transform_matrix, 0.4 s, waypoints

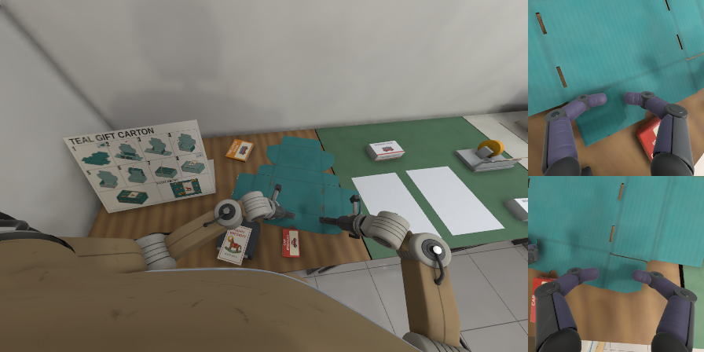R 373 -168 38, 38 28 -88, 23 -95 -20, 44, tips 0 -31 130, 0 30 130. L 374 17 14, 40 -32 -86, -25 -94 23, 23, tips 0 19 130, 0 -20 131. Base. Head 14 55. Camera 83 17 658, 56 14 -82, 24 -97 0
right matrix: 0.897 0.231 0.377 0.373 0.128 -0.952 0.279 -0.168 0.424 -0.202 -0.883 0.038; gripper: 0.044; thumb: 0.000 -0.031 0.130; index: 0.000 0.030 0.130
left matrix: 0.879 -0.252 0.405 0.374 -0.121 -0.939 -0.323 0.017 0.462 0.235 -0.856 0.014; gripper: 0.023; thumb: 0.000 0.019 0.130; index: 0.000 -0.020 0.131
base: 0.000 0.000 0.000
head: 0.245 0.959

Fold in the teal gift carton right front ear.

right matrix: 0.897 0.231 0.377 0.375 0.127 -0.952 0.280 -0.185 0.424 -0.203 -0.883 0.028
left matrix: 0.884 -0.251 0.394 0.372 -0.118 -0.936 -0.332 0.018 0.452 0.247 -0.857 0.003; gripper: 0.036; index: 0.000 -0.033 0.141
